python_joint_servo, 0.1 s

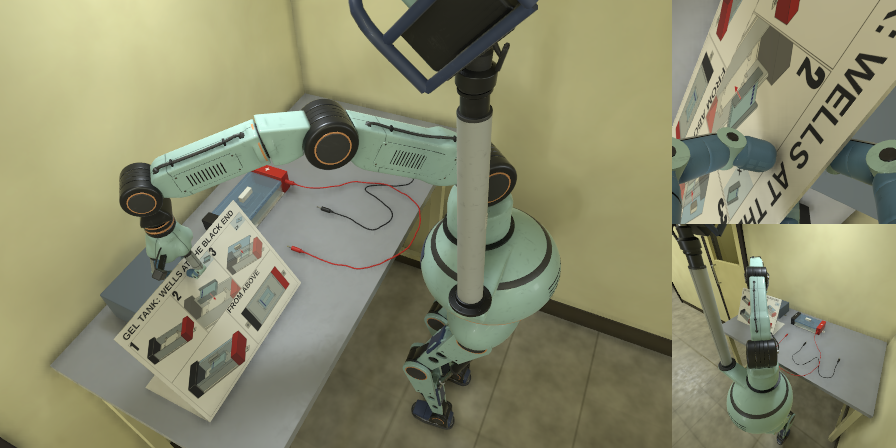R joints -44 50 46 -4 81 44, 475 457 229, -1 -1 -100, 100 2 -1, 5, tips 0 -14 133, 7 5 133, -6 5 133. Torso joints 310. Base. Camera -191 844 1078, 38 -56 -74, -88 -47 -9
arm.servo_j([-0.772, 0.872, 0.797, -0.066, 1.421, 0.759])
arm.gripper.move(0.005)
arm.move_thumb(0.000, -0.014, 0.133)
arm.move_index(0.007, 0.005, 0.133)
arm.move_middle(-0.006, 0.005, 0.133)
torso.move(0.310)
base.move(0.000, 0.000, 0.000)

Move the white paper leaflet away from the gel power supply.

arm.servo_j([-0.778, 0.853, 0.824, -0.068, 1.411, 0.766])
arm.gripper.move(0.000)
arm.move_thumb(0.000, -0.010, 0.130)
arm.move_index(0.003, 0.002, 0.129)
arm.move_middle(-0.002, 0.002, 0.129)
